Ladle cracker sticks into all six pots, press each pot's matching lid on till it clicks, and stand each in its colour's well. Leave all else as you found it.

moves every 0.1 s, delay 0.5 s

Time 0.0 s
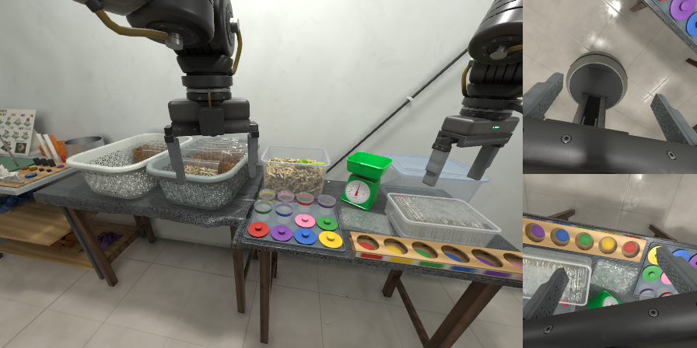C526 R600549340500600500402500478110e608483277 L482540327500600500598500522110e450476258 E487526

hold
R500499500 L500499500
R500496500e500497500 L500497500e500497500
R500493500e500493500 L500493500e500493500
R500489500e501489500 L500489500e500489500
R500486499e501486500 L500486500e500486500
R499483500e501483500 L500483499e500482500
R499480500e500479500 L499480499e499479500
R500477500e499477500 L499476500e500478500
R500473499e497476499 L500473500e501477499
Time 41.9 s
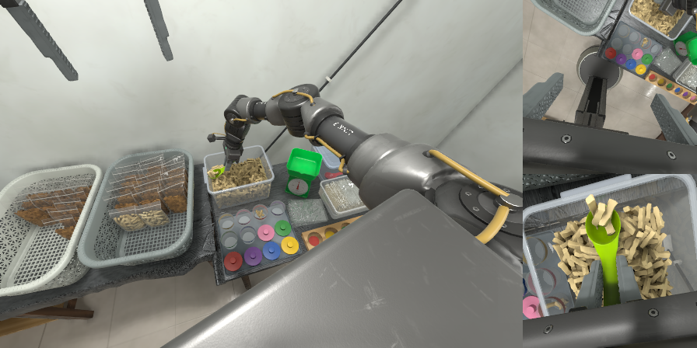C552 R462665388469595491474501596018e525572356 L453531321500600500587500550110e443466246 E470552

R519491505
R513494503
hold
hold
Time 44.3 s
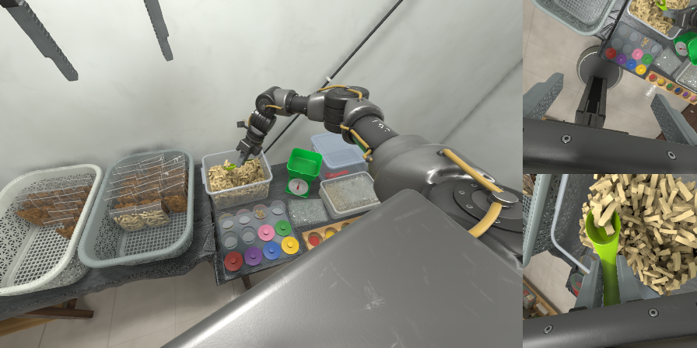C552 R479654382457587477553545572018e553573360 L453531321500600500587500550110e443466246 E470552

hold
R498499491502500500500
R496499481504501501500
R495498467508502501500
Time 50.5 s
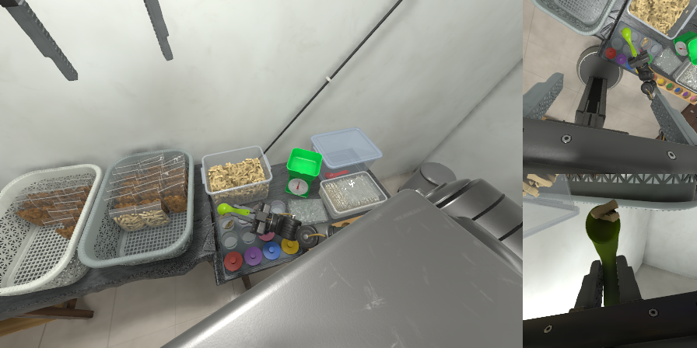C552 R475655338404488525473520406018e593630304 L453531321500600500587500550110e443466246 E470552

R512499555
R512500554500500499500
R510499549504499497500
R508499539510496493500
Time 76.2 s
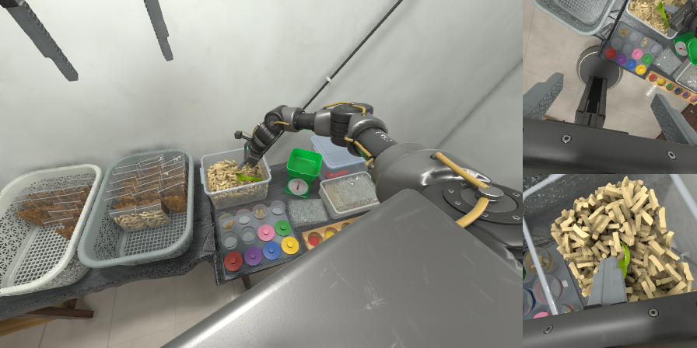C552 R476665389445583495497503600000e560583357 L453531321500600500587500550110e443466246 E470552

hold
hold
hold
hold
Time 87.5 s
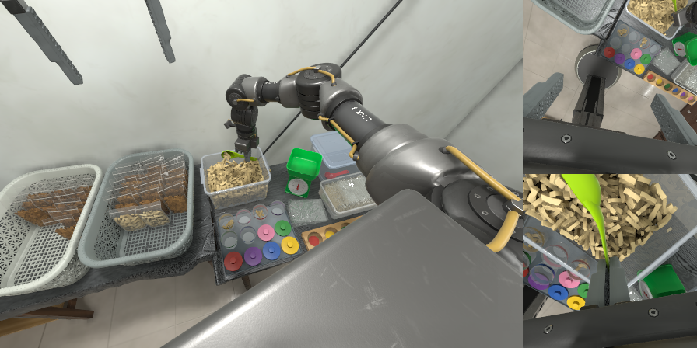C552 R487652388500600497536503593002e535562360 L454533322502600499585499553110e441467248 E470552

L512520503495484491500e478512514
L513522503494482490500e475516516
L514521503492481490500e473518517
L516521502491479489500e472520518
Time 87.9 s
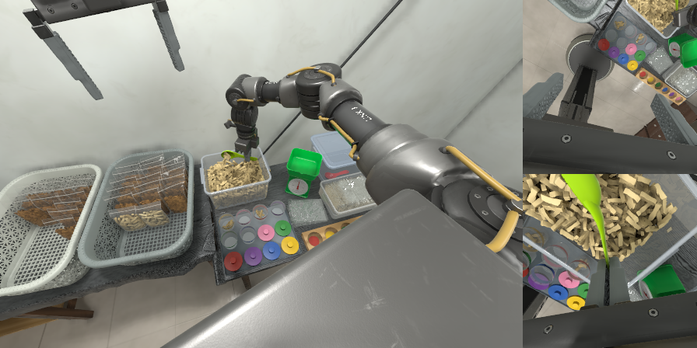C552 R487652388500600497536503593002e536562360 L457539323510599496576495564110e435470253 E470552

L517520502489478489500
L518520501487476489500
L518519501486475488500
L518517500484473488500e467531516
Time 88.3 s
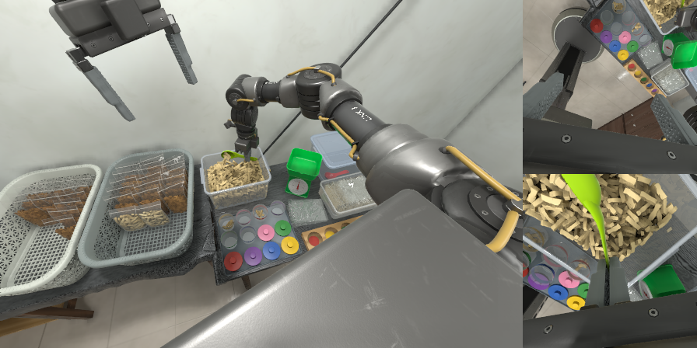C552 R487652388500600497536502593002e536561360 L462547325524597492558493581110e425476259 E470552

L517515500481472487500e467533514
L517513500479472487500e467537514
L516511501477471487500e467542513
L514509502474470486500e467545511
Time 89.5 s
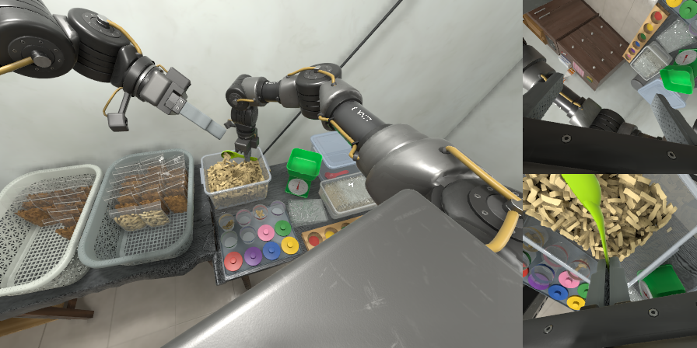C552 R487652388500600497536503593002e536562360 L481564327581557486466565568110e388522275 E470552

L481506511457478482500
L477507510457479481500
L474510510457481480500
L470512510457482480500
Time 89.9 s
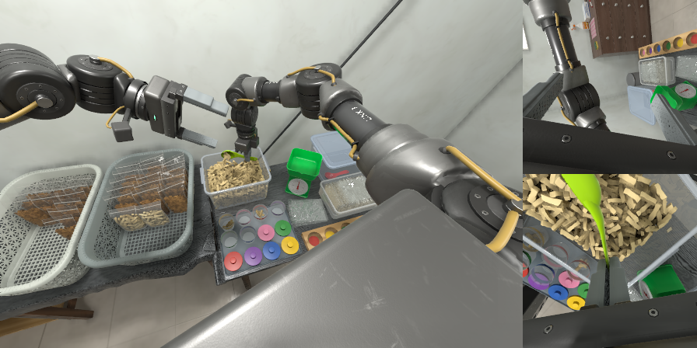C552 R487652388500600497536503593002e536562360 L479565331595531498470595501110e378544273 E470552

L468515509457484479500
L466517508457485478500
L464520506459486477500
L463521504461487476500
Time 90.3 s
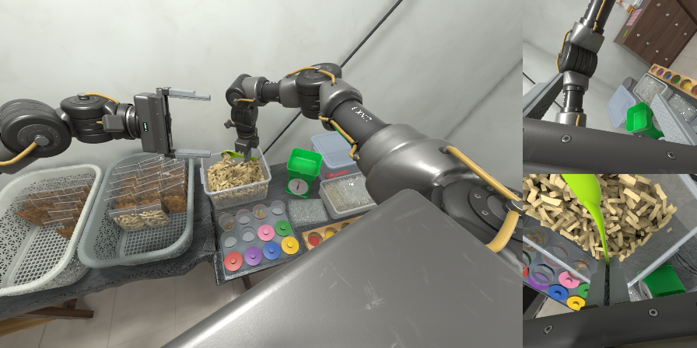C552 R487652388500600497536503593002e536562360 L471568335599511513498584446110e371566264 E470552

L462523502462488476500e495532465
L462524500464488476500
L462525498466489476500
L464526496468490477500
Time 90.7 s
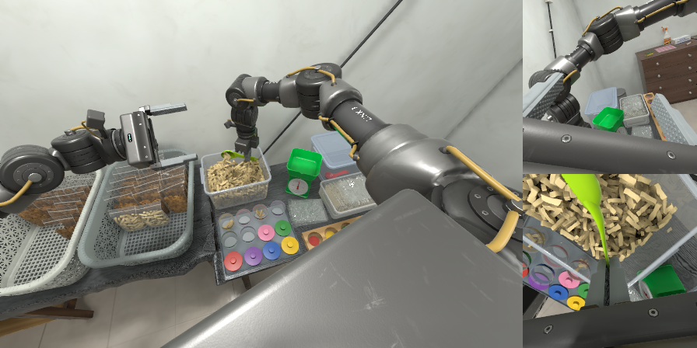C552 R487652388500600497536503593002e536562360 L458574338594496534533534412110e367584252 E470552

L465526495470490477500
L467525493472490477500
L468525492475491478500
L470523491477492480500
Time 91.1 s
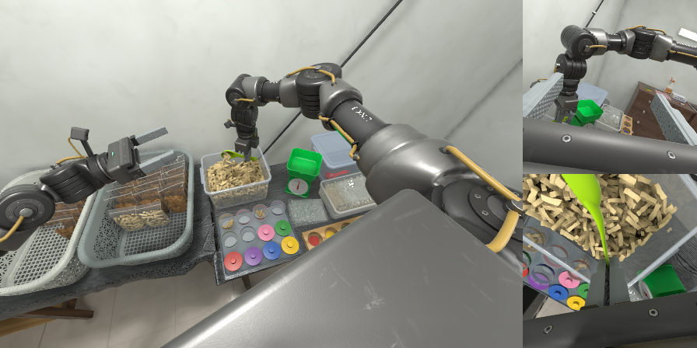C552 R487652388500600497536503593002e536561360 L442584339584489554550473418110e366596237 E470552

L472522490479492481500
L474520490481492482500
L477520490483493483500
L479517490485493485500
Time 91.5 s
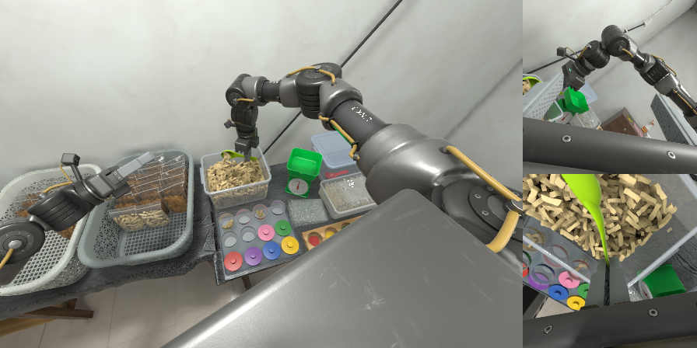C552 R487652388500600497536503593002e536561360 L426595336570490571541424449110e366604224 E470552

L482515491488494487500
L484513492490495488500
L487511493491495490500
L490508494493496492500e504504489
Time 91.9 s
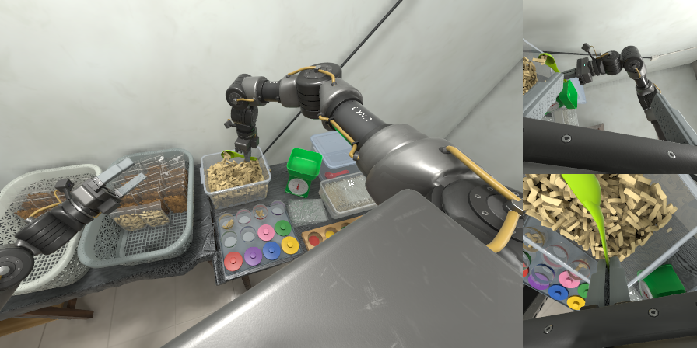C552 R487652388500600497536503593002e536561360 L415604332560495580522405477110e366607213 E470552

L493506495495497494500e503504491
L495505496496498496500e502502494
L497502498
hold
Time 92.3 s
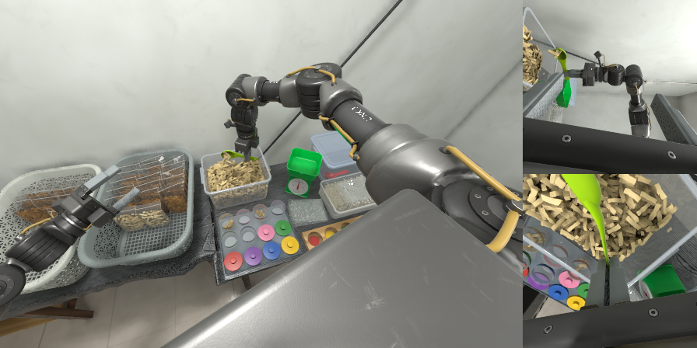C552 R487652388500600497536503593002e536561360 L409609329554498584508401492110e367609206 E470552

L500501500
hold
hold
R499496500500496501500 L506502504500500500465
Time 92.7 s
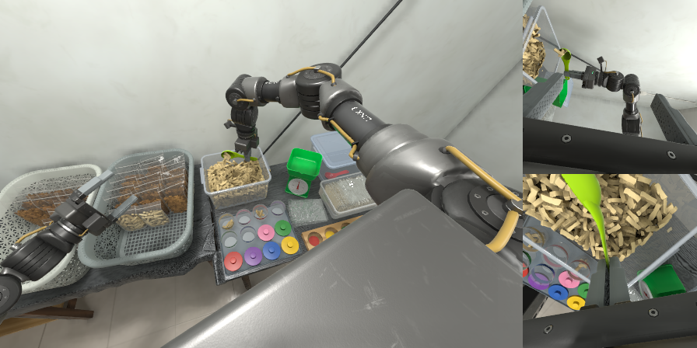C552 R487652388500600497536503593002e536562360 L406612327550500587500400500110e367610203 E470552

R498493499500491502500 L513505510
R497487499499484504500e505483503 L524510520
R495482498498478505500 L533514527
R492477499498473506500 L539516532
R489477498498471507500 L541517534
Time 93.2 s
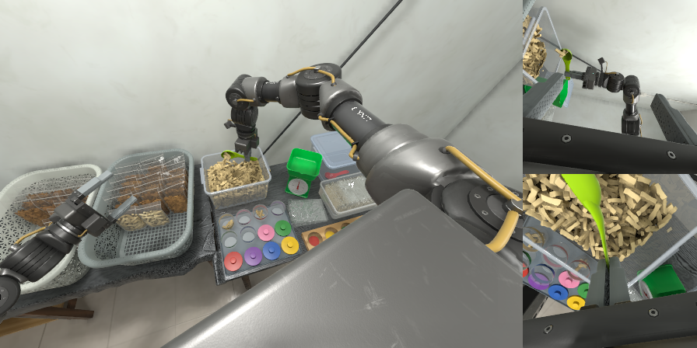C552 R487652388500600497535503594002e536561360 L406612327550500587500400500110e368610204 E470552

R487477497498472507500 L541517534
R486478496498474506500 L541517534e528516537
R488484497498481505500 L541517533e529513536
R492490498499488503500 L540517533e531511535
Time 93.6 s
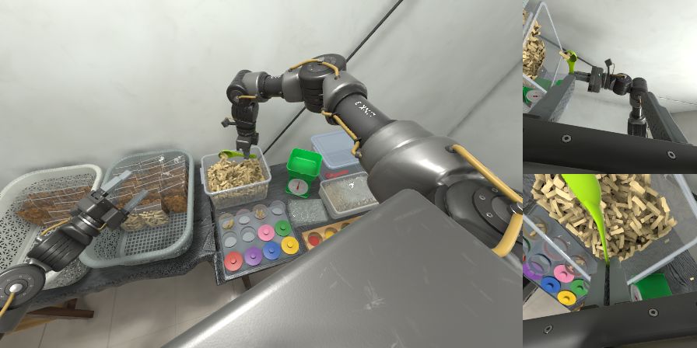C552 R486646388495600495511505599002e538555361 L417617336550500586500400500075e375617215 E470552

R496495499499494501500 L539517533e533508534
R499498500 L537516530e532506531
R500500500500500500500 L529512523e525503524
L518508515
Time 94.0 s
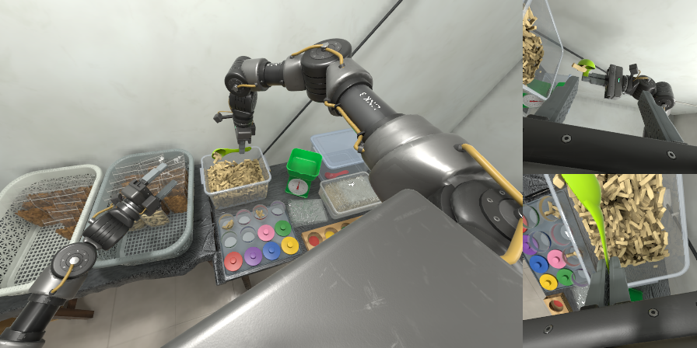C552 R480637387489599490472507596002e536549361 L433623350550500586500400500075e387624230 E470552

L508504506
L502501501
hold
hold
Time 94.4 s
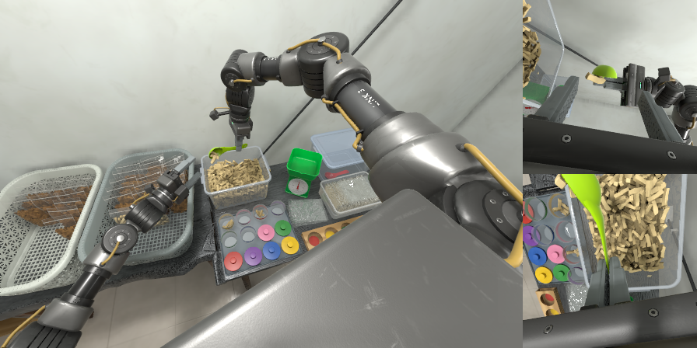C552 R479635386488599488465508593002e535548361 L449630363550500586500400500075e399626242 E470552

hold
L502500503
L504499507
L507499512499501502500
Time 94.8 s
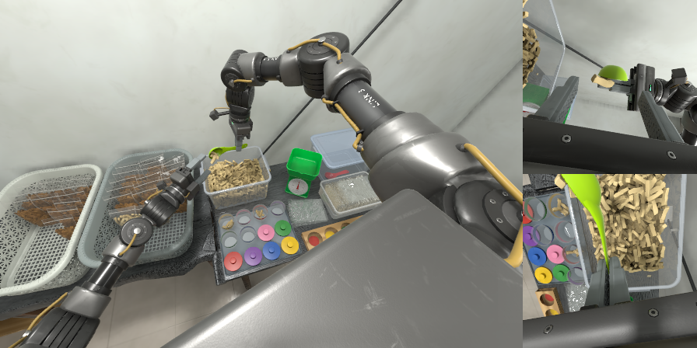C552 R479635386488599488465507593002e535548361 L452632366550500587500400500075e401626244 E470552

L509498516498502503500
L511498519497502504500
L512498521497501504500
L512498520497501503500
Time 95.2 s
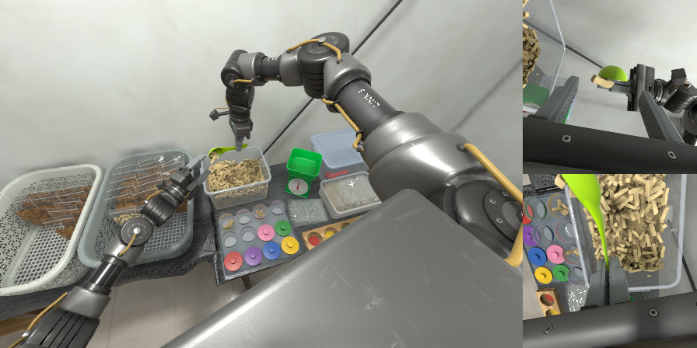C552 R479635386488599488465507593002e535548361 L453632366550500587500400500075e402626246 E470552

L511499518497501503500
L508498514498501503500
L505499510
L502500505499500501500
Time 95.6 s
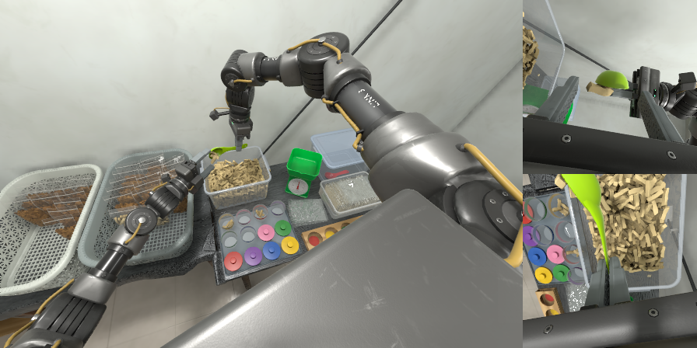C552 R479635386488599488465507593002e535548361 L456631373552505585505400503075e405622254 E470552

L501500501
hold
hold
hold
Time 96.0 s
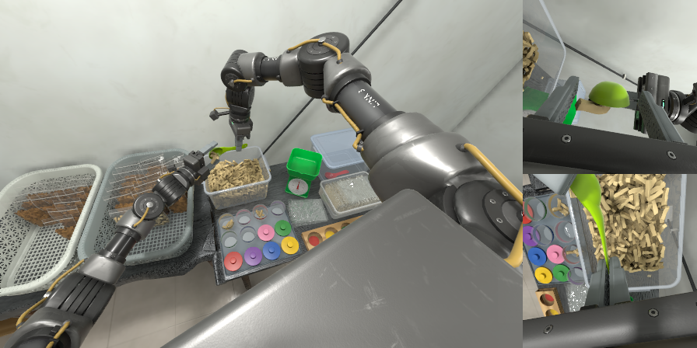C552 R479635386488599488465507593002e535548361 L460630381553510584509401506075e408618261 E470552

L500500500500500500495
hold
hold
L500499500500500500495
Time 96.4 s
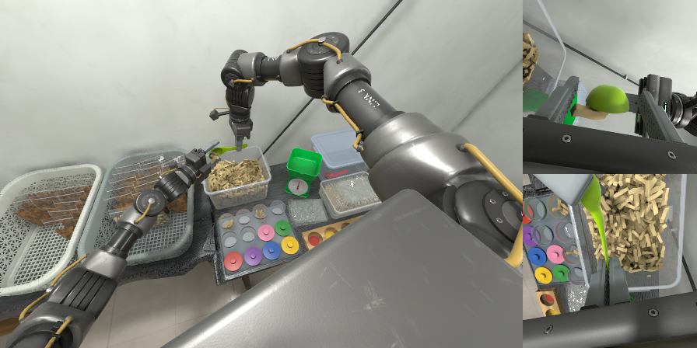C552 R479635386488599488465507593002e535548361 L461631381553510584509401507075e408618261 E470552

hold
L500499500500500500495
L500500499
L500500499500500500495
hold
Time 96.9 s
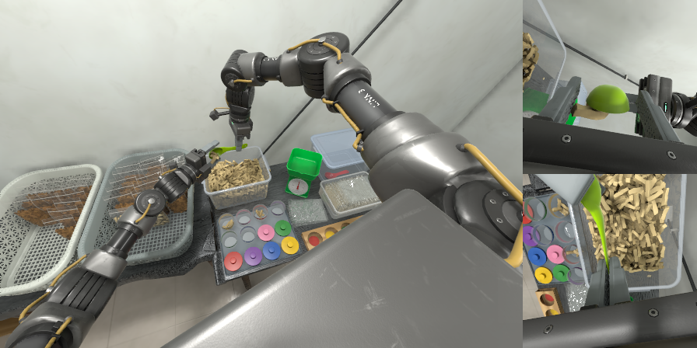C552 R479635386488599488465507593002e535548361 L461631381553510584509401507066e408618261 E470552

L500500500500500500495
hold
L500500500500500500495
hold
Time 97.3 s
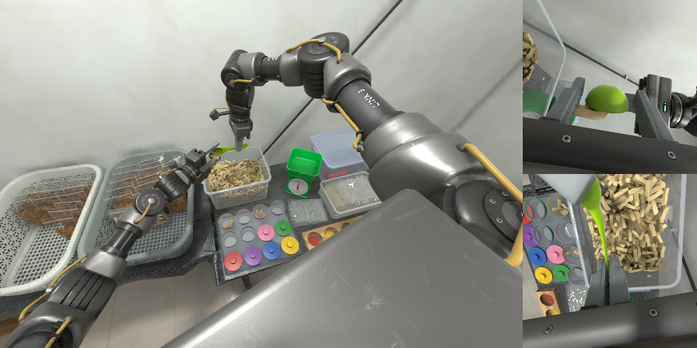C552 R479635386488599488465507593002e535548361 L461631381553511584509401507056e408618261 E470552

L500499500500500500495
hold
hold
hold
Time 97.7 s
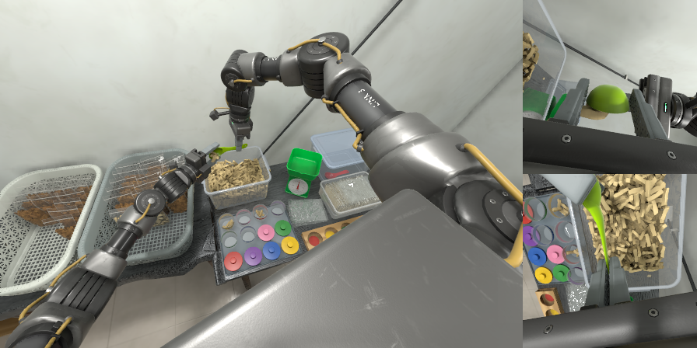C552 R479635386488599488465507593002e535548361 L461631381553511584509401507046e408618261 E470552

L500499500501500500495
hold
hold
R500500500500500500532
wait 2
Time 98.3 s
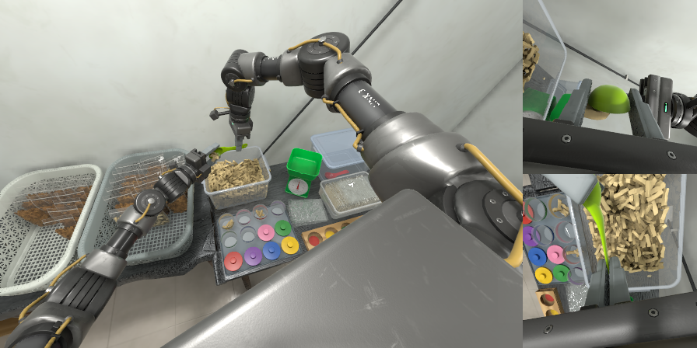C552 R479635386488599488465507593002e535548361 L461631381553511584509401507045e408618261 E470552

hold
hold
hold
R500499500
R501494500
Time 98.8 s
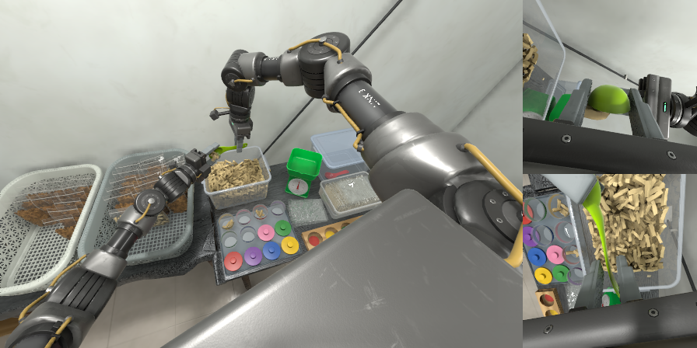C552 R479635386488599488465507593032e535548361 L461630381553510584509401506045e408618261 E470552

R502487501
R503475503500499501500
R503465504500498502500 L500500499499500499500
R501461503499495506500 L500500499497500497500
R498462502499491511500 L500500499495500494500
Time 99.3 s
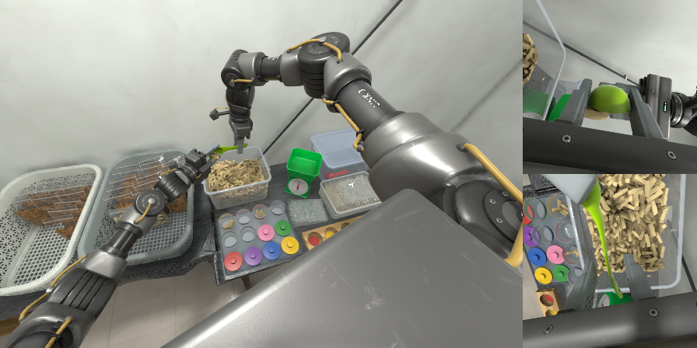C552 R479635386488599488465507593034e535547361 L461630381553510584509401506045e408618261 E470552

R495466502499486516500 L501500500490500489500
R493469502499484520500 L501501500486500485500e500496504
R492472502498483521500 L501501500483500482500
R493475501498484520500 L500502500482500481500
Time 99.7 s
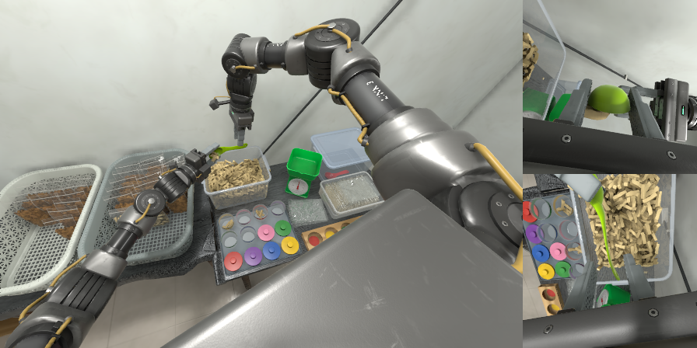C552 R480622388484598487462506592034e539540361 L461631381553511584507401508045e408618261 E470552

R494481500499488515500 L501501499481500480500
R497487500499493509500 L500501499481500480500
R498494499499497504500 L501500499482500480500
R499498500500499502500 L501500499482500480500e514500508
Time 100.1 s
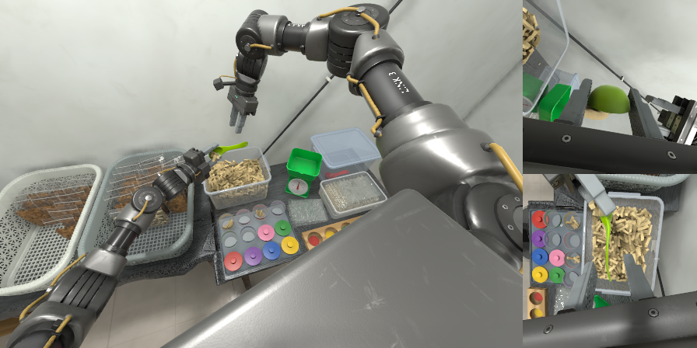C552 R476608389461590479441493580034e550536362 L461631381556516582485405529045e408617262 E470552

L500501499481500480500e519501508
L502502499481500480500e519499510
L502500499481500480500e517495511
L501500499482500480500e516493512
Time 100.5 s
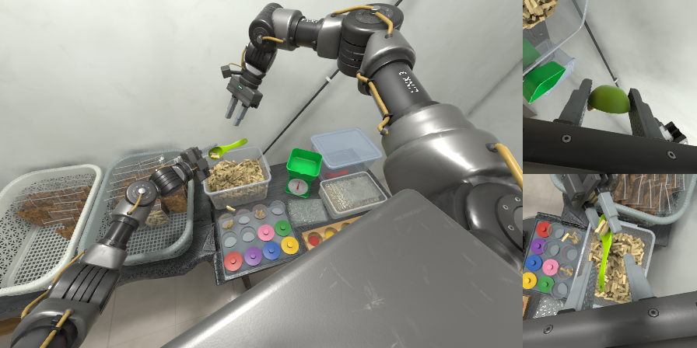C552 R475604389453584474435486575034e553536362 L461632381561520577460424551045e411616265 E470552

L500500499483500481500e514491513
L501500499484500483500
L501499499487500487500e508492509
L501500499491500491500
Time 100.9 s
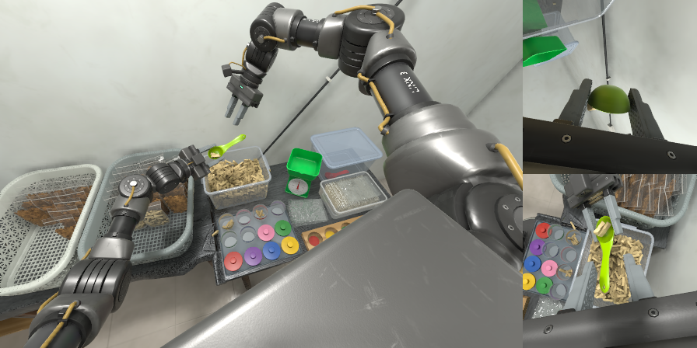C552 R475603389452584474435486574034e554536362 L462632380566522572444450566045e418615268 E470552

R500499499
hold
L500499499500500500500
hold
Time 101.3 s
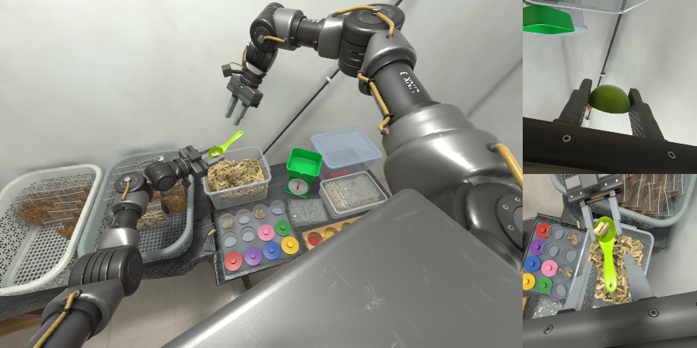C552 R475603389453584474435486574034e554536362 L462632380571521567436481574045e422612273 E470552

L500500500
R499503500
R498509499499500500500
R495519497498500500500
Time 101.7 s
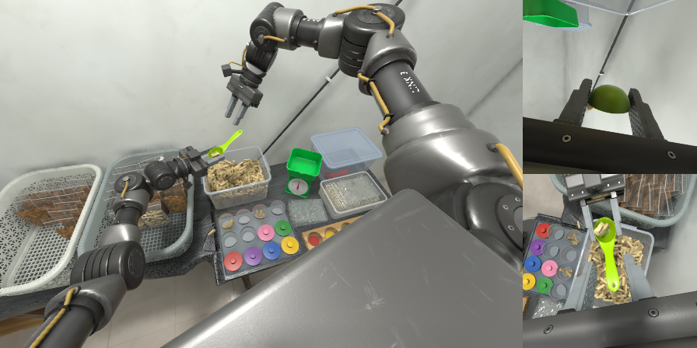C552 R475603389453584474435486574034e554536362 L462632380572521566435486575045e423611274 E470552

R492530495496501500500
R491535495496501500500
R491536495497501500500
R493531496498500500500
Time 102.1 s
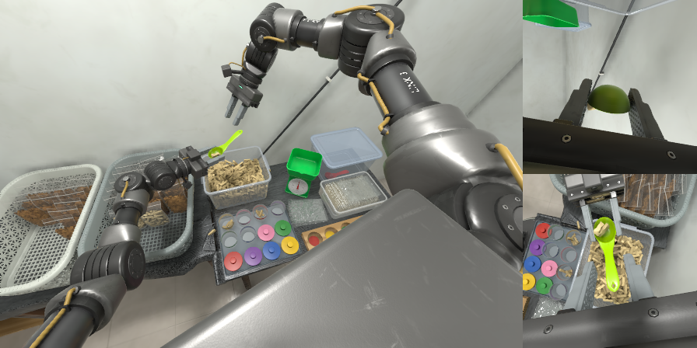C552 R475605389453584474435486575034e553537362 L462632380572521566435486575045e423611274 E470552

R495525497
R497518497
R498516498
R499512499
